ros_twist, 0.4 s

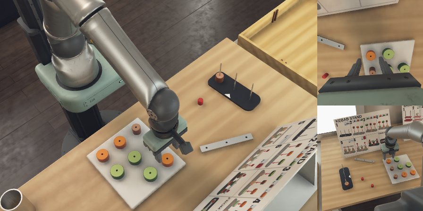R 520 1 891, 0 0 -100, 0 -100 0, 52. Camera 905 -278 1781, -48 33 -81, 65 76 -7

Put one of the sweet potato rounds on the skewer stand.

twist: {linear: {x: 0.001, y: -0.007, z: -0.038}, angular: {x: 0.00, y: 0.00, z: 0.00}}
gripper: {position: 0.052}
